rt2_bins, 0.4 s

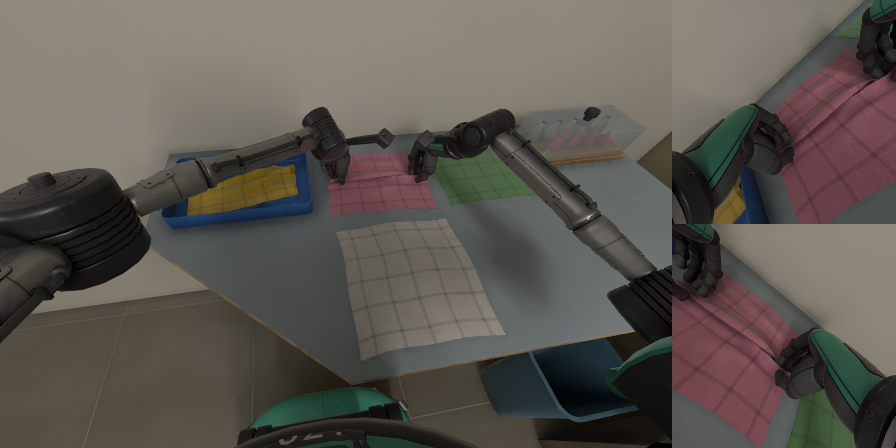R 592 -292 16, -1 7 -100, 100 10 0, 9, tips 16 37 121, 21 59 123, 4 64 124, -13 63 122, -28 64 109. L 611 -107 16, -1 -8 -100, -98 19 0, 12, tips 16 -36 122, 21 -61 124, 4 -63 124, -13 -61 122, -27 -63 109. Base. Head -9 46. Camera 131 -12 471, 60 -10 -80, -15 -99 2

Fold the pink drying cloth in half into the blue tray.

0 128 128 128 128 128 128 222 127 123 130 128 129 129 128 126 128 128 125 128 128 123 128 128 128 128 128 128 128 212 127 131 129 128 127 129 128 129 128 128 129 128 128 130 128 128 128 128 128 128
